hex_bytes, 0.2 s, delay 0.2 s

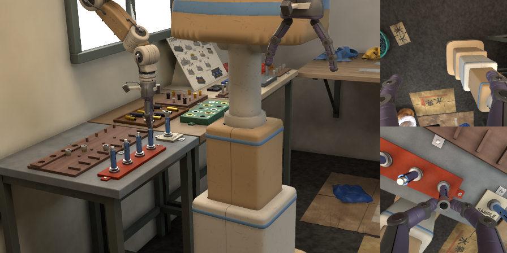R -159 542 1772, -1 100 1, 6 0 100, 15, tips 0 -16 146, 0 16 147. L 232 226 1147, 0 100 0, -84 0 54, 126, tips 0 75 146, 0 -74 147. Base. Camera 641, -1 30 95, 100 3 0

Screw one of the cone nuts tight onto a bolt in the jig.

7F7800801804800CF8FF4800800800800800800800800800800800800000800800800800800800800800800
